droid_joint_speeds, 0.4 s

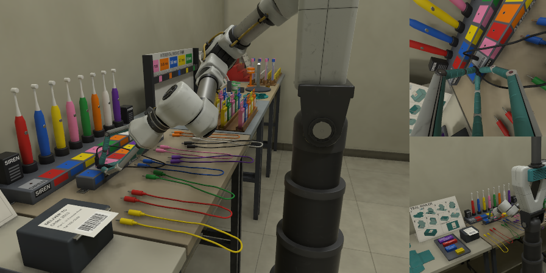R joints 57 32 -113 118 -6 -87 -69, 532 -34 54, 77 -1 -63, -63 1 -77, 10, tips 0 -12 198, 10 5 198, -10 5 198. Torso joints 433. Base. Camera 45 644 391, 28 -91 -31, -96 -29 -1

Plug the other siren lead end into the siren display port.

[0.16, 0.05, 0.47, 0.39, 0.80, -0.26, 0.10, 1.00, 0.000, 0.000, 0.000, 0.000, 0.000, 0.000, 0.003, 0.001, -0.002, -0.002, 0.000, 0.000, 0.000]
